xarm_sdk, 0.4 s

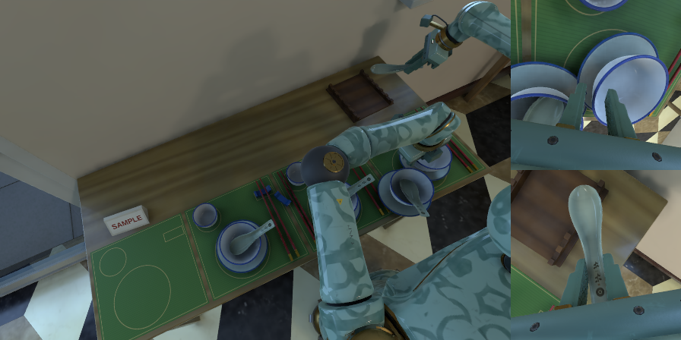R 720 -377 103, 33 27 -91, 73 -68 6, 20. L 436 -192 76, -3 -27 -96, 1 -96 27, 26. Base. Camera 267 329 784, 44 -11 -89, -41 -91 -9
right.set_servo_cartesian([719.6, -376.9, 103.2, 176.0, -24.6, 48.5])
right.set_gripper_position(154)
left.set_servo_cartesian([435.5, -192.2, 75.6, 164.3, 1.9, 0.0])
left.set_gripper_position(198)
base.move(0.0, 0.0, 0.0)

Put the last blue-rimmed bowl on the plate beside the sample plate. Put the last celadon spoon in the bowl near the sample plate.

right.set_servo_cartesian([683.3, -369.1, 116.0, 176.9, -23.3, 53.7])
right.set_gripper_position(4)
left.set_servo_cartesian([438.7, -166.4, 104.6, 164.7, 1.4, 0.0])
base.move(0.0, -0.1, 0.0)
